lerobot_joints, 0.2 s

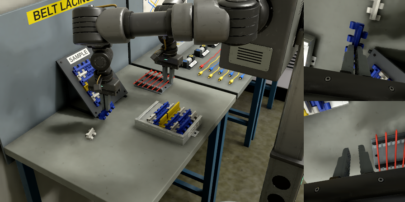R joints 85 8 -114 101 -66 -10 -87, 436 -68 101, 0 0 -100, 100 0 0, 18. L joints 85 25 -116 86 -61 -3 73, 542 227 91, 1 0 -100, 98 20 1, 5. Torso joints 905. Base. Camera -181 1057 815, 44 -71 -54, -85 -53 0
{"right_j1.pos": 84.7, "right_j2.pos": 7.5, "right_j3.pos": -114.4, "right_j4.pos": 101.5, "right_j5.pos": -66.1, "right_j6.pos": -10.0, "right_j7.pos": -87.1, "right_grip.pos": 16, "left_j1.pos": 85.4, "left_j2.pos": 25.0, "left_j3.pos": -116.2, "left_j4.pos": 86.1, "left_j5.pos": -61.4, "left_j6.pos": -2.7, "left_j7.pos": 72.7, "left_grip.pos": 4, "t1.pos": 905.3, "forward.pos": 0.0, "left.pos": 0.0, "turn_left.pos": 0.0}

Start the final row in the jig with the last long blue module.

{"right_j1.pos": 84.3, "right_j2.pos": 17.5, "right_j3.pos": -115.1, "right_j4.pos": 101.7, "right_j5.pos": -64.5, "right_j6.pos": -10.6, "right_j7.pos": -97.0, "right_grip.pos": 16, "left_j1.pos": 84.3, "left_j2.pos": 22.5, "left_j3.pos": -115.0, "left_j4.pos": 98.4, "left_j5.pos": -63.3, "left_j6.pos": -8.9, "left_j7.pos": 81.2, "left_grip.pos": 0, "t1.pos": 905.6, "forward.pos": 0.0, "left.pos": 0.0, "turn_left.pos": 0.0}
